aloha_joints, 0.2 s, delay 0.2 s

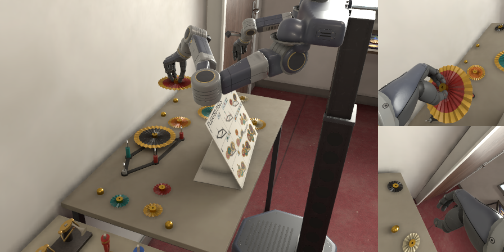R joints 83 83 -104 100 43 -72 87, 445 -479 1004, 0 0 -100, 55 -84 0, 27, tips 15 26 124, 24 68 125, 6 68 125, -10 40 66, -21 39 59. L joints 42 79 -78 101 58 -74 38, 533 115 1109, 0 0 -100, -94 33 0, 17, tips 15 -31 124, 24 -62 125, 6 -63 125, -10 -43 56, -22 -42 51. Torso joints 684. Base. Camera -91 1439 1735, 34 -79 -50, -92 -40 0
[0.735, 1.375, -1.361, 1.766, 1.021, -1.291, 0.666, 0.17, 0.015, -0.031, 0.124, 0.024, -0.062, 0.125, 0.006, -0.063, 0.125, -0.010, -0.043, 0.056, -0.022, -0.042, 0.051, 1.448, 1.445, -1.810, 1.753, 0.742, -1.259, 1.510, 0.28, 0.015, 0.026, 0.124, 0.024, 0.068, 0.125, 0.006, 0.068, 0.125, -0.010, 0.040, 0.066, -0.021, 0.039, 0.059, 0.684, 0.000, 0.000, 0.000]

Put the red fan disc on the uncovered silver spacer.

[0.999, 1.303, -1.405, 1.790, 1.011, -1.227, 0.545, 0.02, 0.015, -0.044, 0.121, 0.023, -0.056, 0.123, 0.006, -0.057, 0.123, -0.010, -0.043, 0.056, -0.021, -0.041, 0.051, 1.446, 1.446, -1.809, 1.752, 0.743, -1.260, 1.510, 0.29, 0.015, 0.026, 0.124, 0.024, 0.068, 0.125, 0.006, 0.067, 0.125, -0.010, 0.040, 0.065, -0.021, 0.039, 0.059, 0.684, 0.000, 0.000, 0.000]
